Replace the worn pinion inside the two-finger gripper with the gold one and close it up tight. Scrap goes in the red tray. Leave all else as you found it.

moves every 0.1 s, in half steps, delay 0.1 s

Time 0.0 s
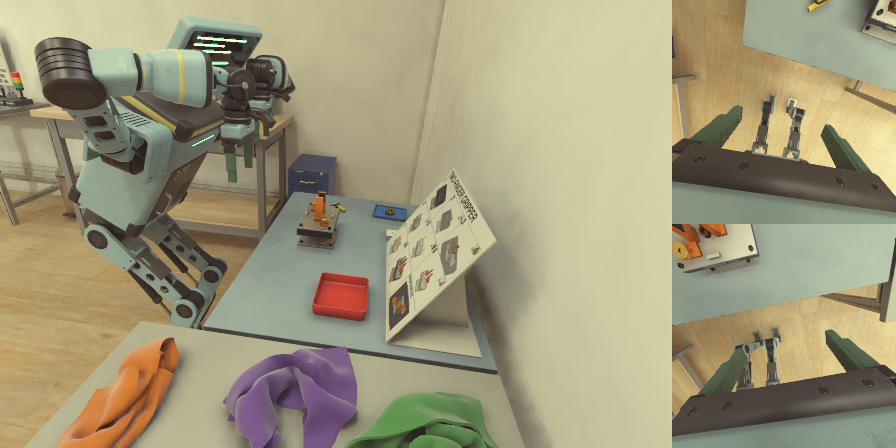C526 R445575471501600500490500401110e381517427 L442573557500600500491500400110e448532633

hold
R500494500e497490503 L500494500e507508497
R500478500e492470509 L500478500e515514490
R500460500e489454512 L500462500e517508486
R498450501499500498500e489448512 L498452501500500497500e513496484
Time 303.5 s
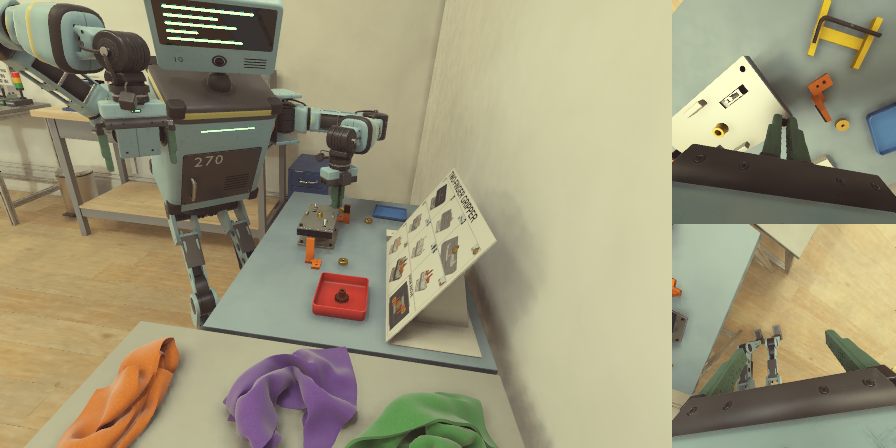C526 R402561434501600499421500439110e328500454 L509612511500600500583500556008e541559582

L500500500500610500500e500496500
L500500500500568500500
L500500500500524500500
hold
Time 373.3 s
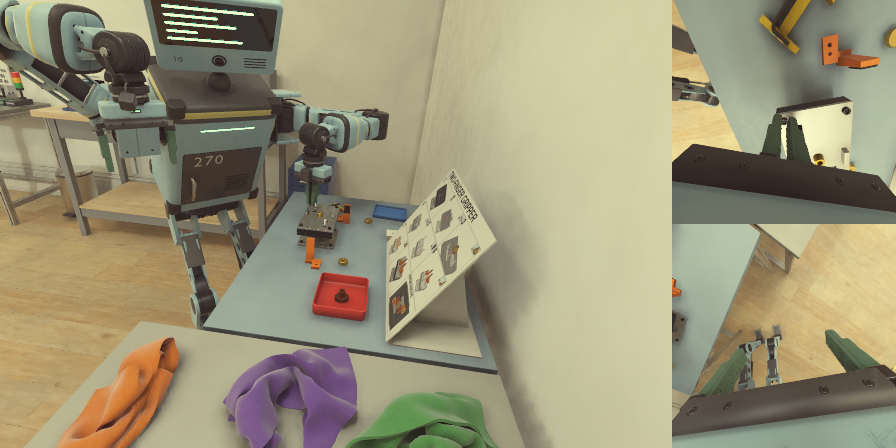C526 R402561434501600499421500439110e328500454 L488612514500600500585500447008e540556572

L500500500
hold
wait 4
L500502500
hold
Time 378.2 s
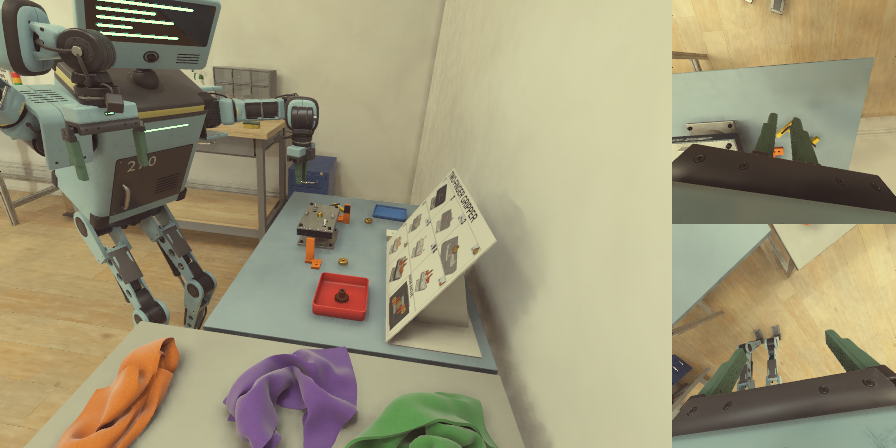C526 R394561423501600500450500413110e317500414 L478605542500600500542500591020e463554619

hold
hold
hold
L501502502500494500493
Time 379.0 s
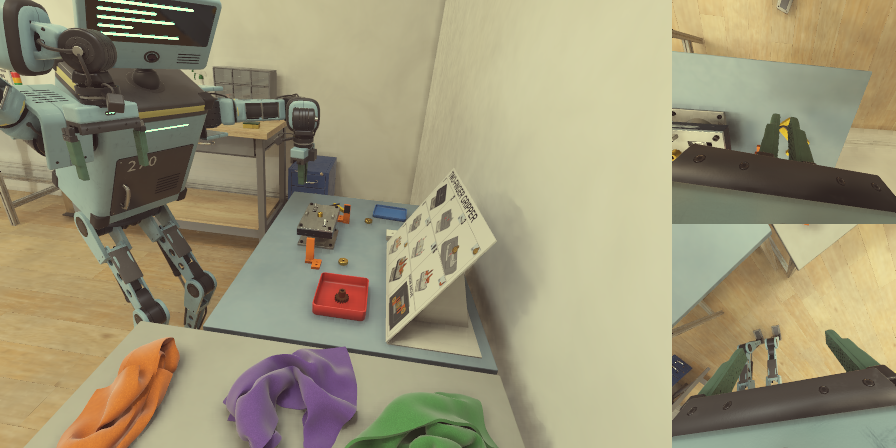C526 R394561423501600500450500414110e317500414 L479606543500600504519496598013e464554618

L510514510510422502500e504498492
L510512510510422502500e504498492
L510512510508422504500e504500489
L509514508508422507500
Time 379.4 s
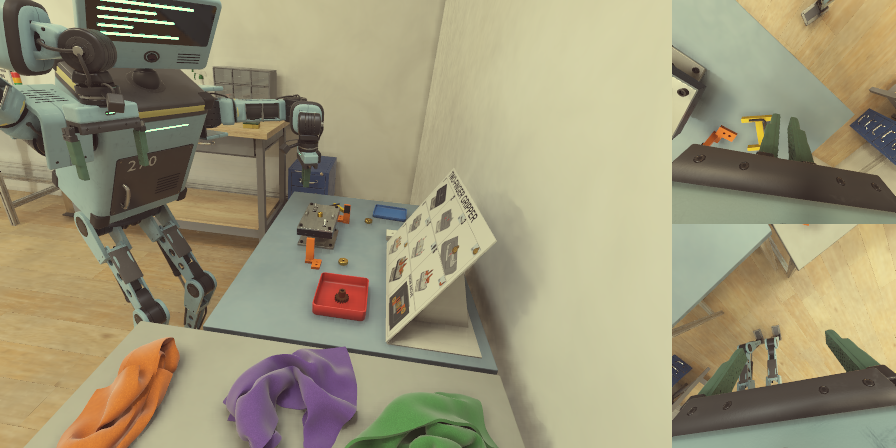C526 R394561423501600500450500413110e317500414 L481608545496600509468490594013e465554616

L509512508508422507500
L509512508506422508500
L509512505506422508500
L509512505505422509500e496502508
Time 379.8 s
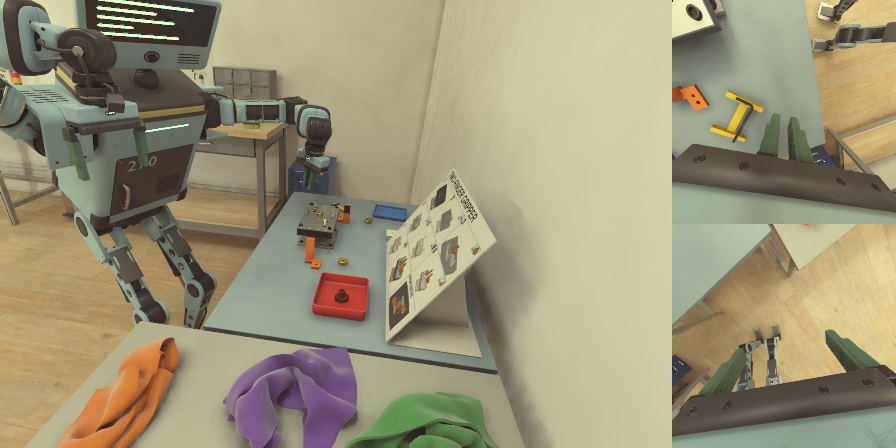C526 R394561423501600500450500414110e317500414 L484611547485598509418482554013e465556615

L508512504502422509500
L511512504500422510500
L511514504499422511500
L511512501498422510500
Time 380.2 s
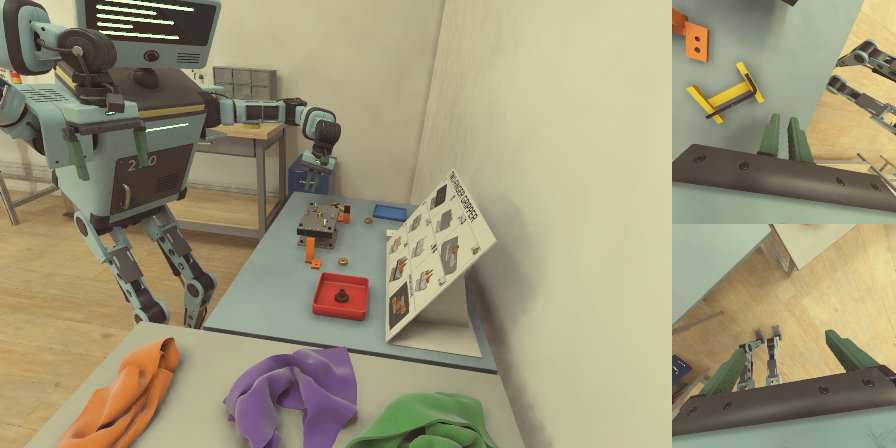C526 R394561423501600500450500414110e317499414 L486614548475597500403475499013e464557618

L513510500496422508500e485502530
L514512502495422509500e482500535
L515512503493422508500
L515512503493422508500
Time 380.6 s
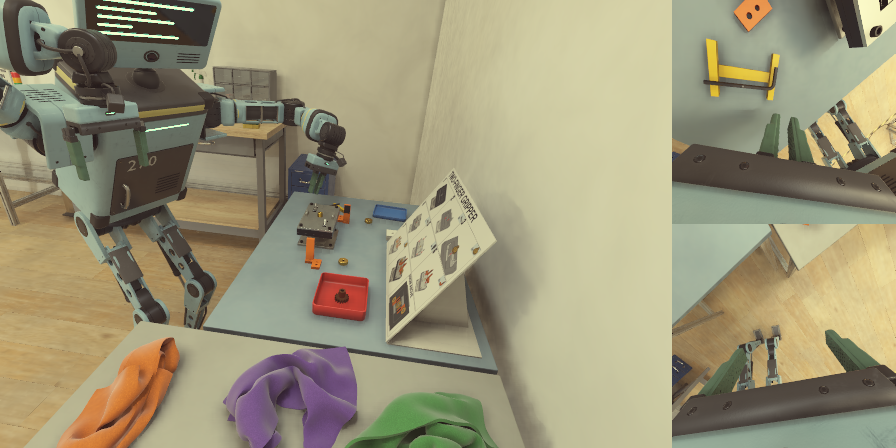C526 R394561423501600500450500414110e317500414 L488617548474595481423467446013e461559624

L518510501492420506500
L518512501491422505500
L520512502490422503500
L519512505488422502500
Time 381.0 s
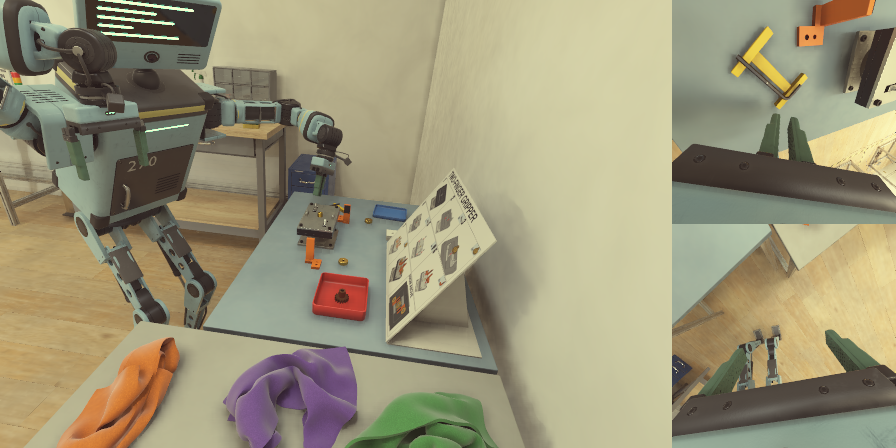C526 R394561423501600500450500414110e317500414 L492620549486592463467461414013e455560632

L521512507490422500500
L523512507490422500500e479496525
L522512508490426498500e484494518
L520510509490428498500
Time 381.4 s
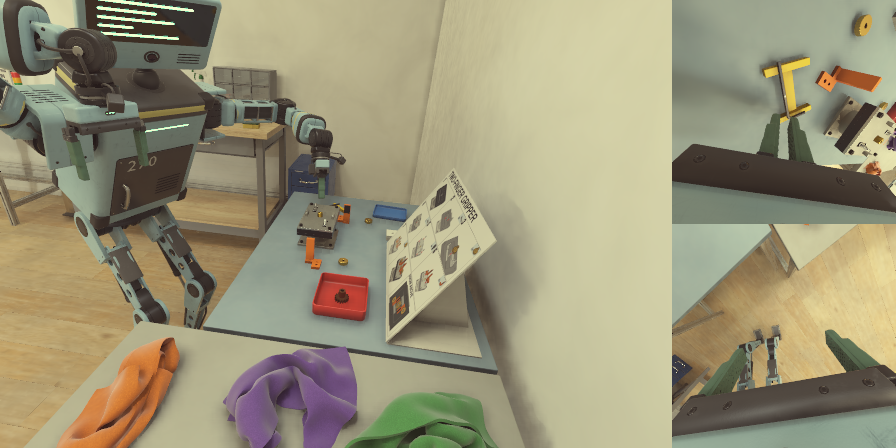C526 R394561423501600500450500414110e317500414 L497622550510589455520454413013e450560639

L512506506493452498500
hold
L500500500500496500500
L500500500
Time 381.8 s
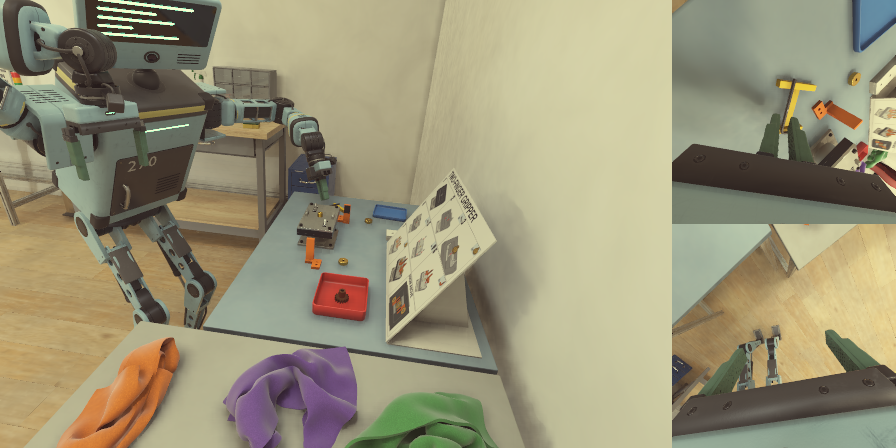C526 R394561423501600500450500414110e317500414 L500624551527586458547450428013e448560641

hold
hold
L505510496
L510518490
L512522486
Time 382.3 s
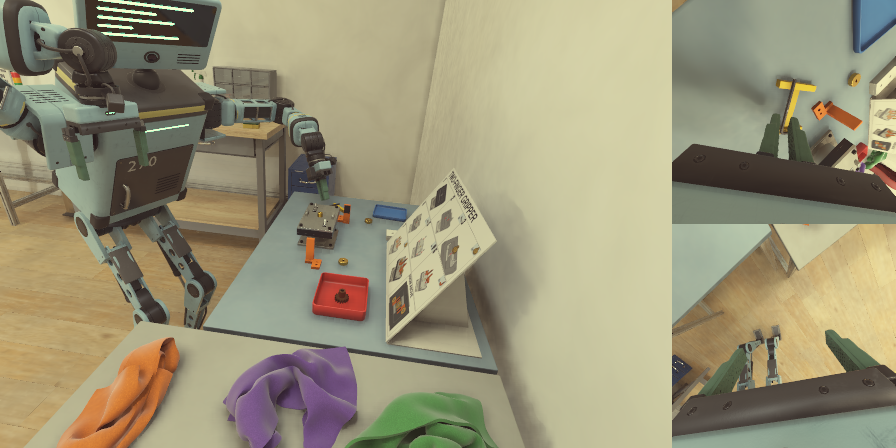C526 R394561423501600500450500413110e317500414 L500624551527586458547450428013e448561641

L510520487
L507520489
L504518492
L503512495
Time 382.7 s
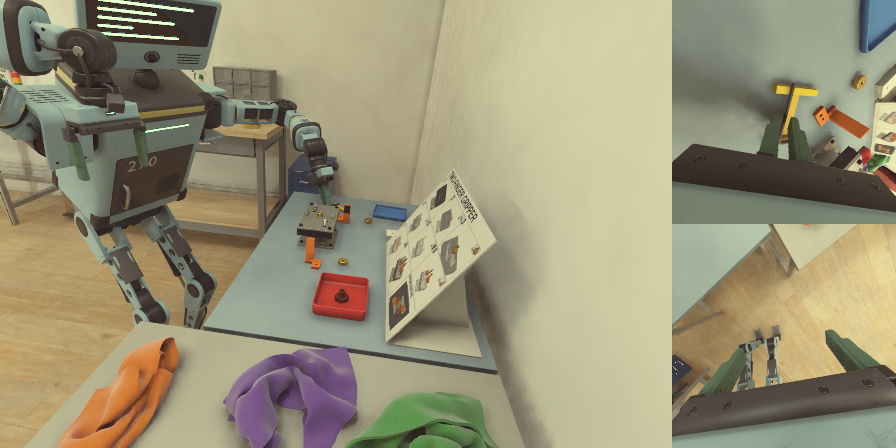C526 R394561423501600500450500413110e317500414 L502629548527587458547450428013e451562638

hold
hold
L502502499500500500487
hold
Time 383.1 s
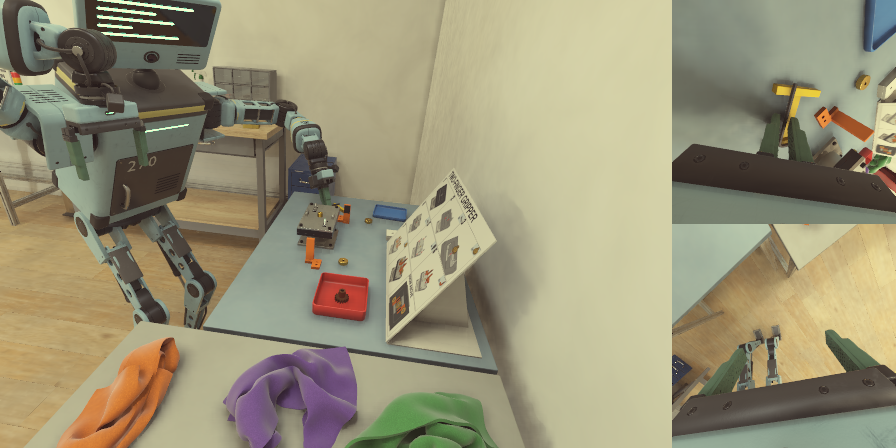C526 R394561423501600500450500413110e317500414 L502630548527587458547450428013e452563637

hold
hold
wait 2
L498476501508508504500
L497450500518518509500
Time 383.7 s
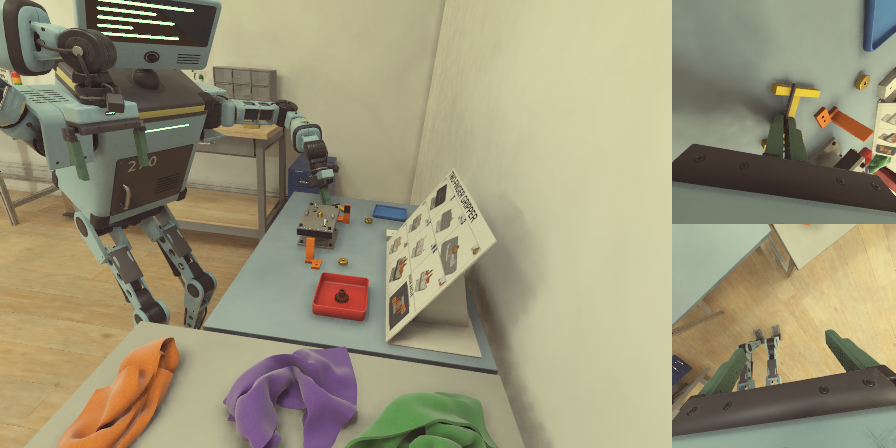C526 R394561423501600500450500414110e317500414 L502630548527587458547450428004e452563637

L498442491530530515500
L498448481541540519500
L502458465548546518500e563470396
L505466452550548514500e564468372
